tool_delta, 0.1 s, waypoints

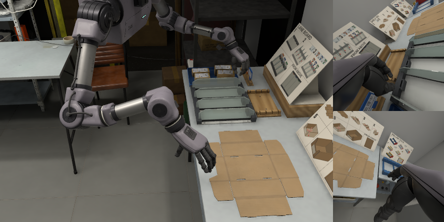R 73 746 756, 0 100 0, 93 0 -38, 96, tips 15 -12 123, 26 105 124, 5 106 125, -16 106 122, -40 102 103. L 379 892 1569, 2 100 -6, -75 6 66, 14, tips 15 -32 124, 22 -62 125, 5 -61 125, -12 -62 122, -31 -62 109. Base. Camera 1016, -1 59 81, 100 2 0

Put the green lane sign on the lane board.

R500500500500500500500 L427527494501497474501t500500500i500500500m500500500r500501500l500500500 B500500500
